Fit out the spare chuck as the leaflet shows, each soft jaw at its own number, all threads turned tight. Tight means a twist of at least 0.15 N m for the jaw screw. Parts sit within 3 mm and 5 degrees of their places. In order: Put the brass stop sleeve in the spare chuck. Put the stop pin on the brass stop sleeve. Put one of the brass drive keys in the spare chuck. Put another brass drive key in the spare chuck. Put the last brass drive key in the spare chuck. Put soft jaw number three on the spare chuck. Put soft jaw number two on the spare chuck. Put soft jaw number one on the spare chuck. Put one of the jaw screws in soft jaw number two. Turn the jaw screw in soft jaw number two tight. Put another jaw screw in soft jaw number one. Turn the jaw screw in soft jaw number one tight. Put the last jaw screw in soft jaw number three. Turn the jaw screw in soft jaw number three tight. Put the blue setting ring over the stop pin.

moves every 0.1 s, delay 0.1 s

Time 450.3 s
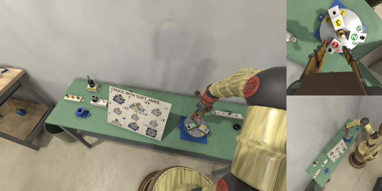C554 R589707357500600500412500452057e567558291

R488498498
R500497482
R510497475
R513500471
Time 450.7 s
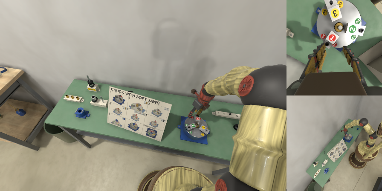C554 R588706353501600501413501452058e566556287

R512500475
R512501485
R509500495
R496498520
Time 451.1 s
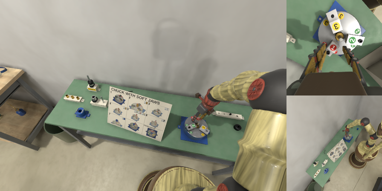C554 R592706349500600501412500452057e569556285

R484498533
R481501521
R489500499
R503497477501501500500
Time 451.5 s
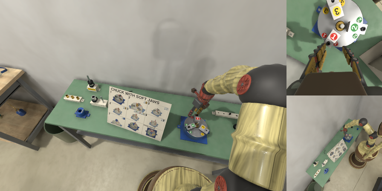C554 R587707356501600499412500452057e566558289

R515497475501504501500
R520499492500509501500
R519499511498512501500
R512500517498508500500
